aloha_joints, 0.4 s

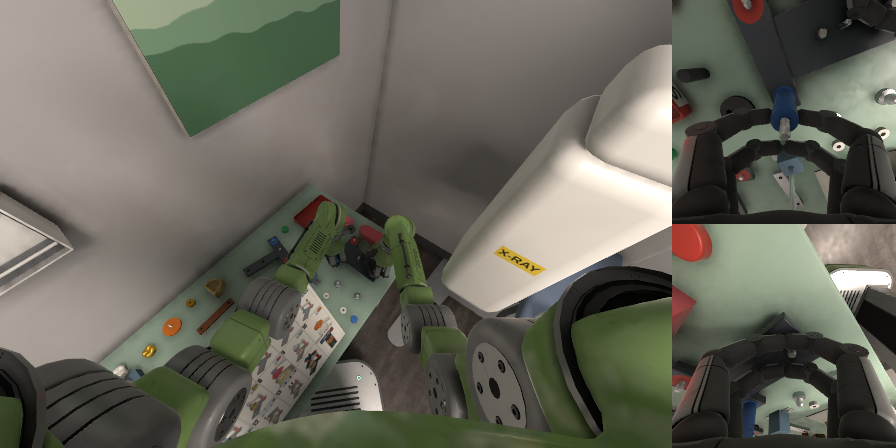R joints 7 -1 30 55 47 -108 -157, 464 -195 817, -7 22 -97, -100 -6 6, 0, tips 18 -4 127, 18 6 128, -18 6 129, -18 -5 130. L joints -29 15 36 31 150 99 -161, 514 -42 865, 0 0 -100, -94 -35 0, 20, tips 18 18 131, 18 -18 131, -18 -9 128, -18 8 128. Torso joints 848. Base. Head -7 56. Camera 101 -8 1683, 56 -7 -83, -12 -99 0
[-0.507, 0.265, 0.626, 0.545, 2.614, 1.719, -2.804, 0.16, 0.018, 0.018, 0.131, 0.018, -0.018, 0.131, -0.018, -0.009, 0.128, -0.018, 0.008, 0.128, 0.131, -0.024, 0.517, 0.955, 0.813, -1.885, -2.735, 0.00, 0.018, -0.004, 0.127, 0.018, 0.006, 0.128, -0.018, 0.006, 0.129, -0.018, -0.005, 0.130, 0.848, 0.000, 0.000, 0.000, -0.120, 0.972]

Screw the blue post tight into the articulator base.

[-0.508, 0.271, 0.626, 0.536, 2.615, 1.717, -2.855, 0.04, 0.018, 0.015, 0.129, 0.018, -0.012, 0.129, -0.018, -0.011, 0.128, -0.018, 0.010, 0.128, 0.139, -0.009, 0.492, 0.931, 0.819, -1.867, -2.758, 0.00, 0.018, 0.001, 0.125, 0.018, -0.006, 0.123, -0.018, -0.006, 0.122, -0.018, 0.006, 0.123, 0.847, 0.000, 0.000, 0.000, -0.119, 0.972]
